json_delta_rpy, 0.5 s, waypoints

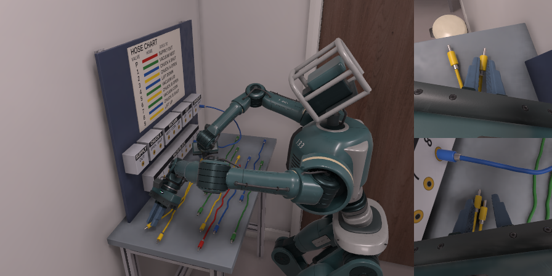R 554 -182 868, 28 -62 -73, -91 -41 1, 31. L 580 291 856, 30 62 -73, 90 -44 -1, 13. Base. Camera 69 1068 1618, 32 -84 -44, -94 -33 -5

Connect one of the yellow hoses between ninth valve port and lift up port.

{"right": {"position": {"x": 15.2, "y": -1.0, "z": -2.0}, "rotation": {"roll": -0.3, "pitch": -0.6, "yaw": 0.4}}, "left": {"position": {"x": -1.4, "y": 10.1, "z": 0.0}, "rotation": {"roll": 0.2, "pitch": 0.1, "yaw": 0.5}, "grip": 0.00}, "base": {"forward": -0.5, "left": -0.3, "turn_left": 0.0}}
